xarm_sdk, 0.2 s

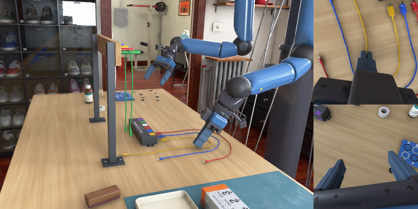R 466 -285 131, 61 26 -75, 50 -86 11, 94. L 468 226 21, 46 -19 -87, -39 -92 -1, 2. Base. Camera 877 984 407, -31 -91 -29, -95 31 3
right.set_servo_cartesian([465.5, -284.7, 130.7, 171.4, -41.0, 35.6])
right.set_gripper_position(850)
left.set_servo_cartesian([468.1, 225.7, 20.7, -179.4, -29.7, -23.1])
left.set_gripper_position(14)
base.move(0.0, 0.0, 0.0)

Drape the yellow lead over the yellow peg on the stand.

right.set_servo_cartesian([465.6, -284.6, 130.8, 171.4, -41.0, 35.6])
left.set_servo_cartesian([470.5, 223.1, 43.3, -177.8, -29.9, -26.9])
left.set_gripper_position(0)
base.move(0.2, 0.1, 0.0)
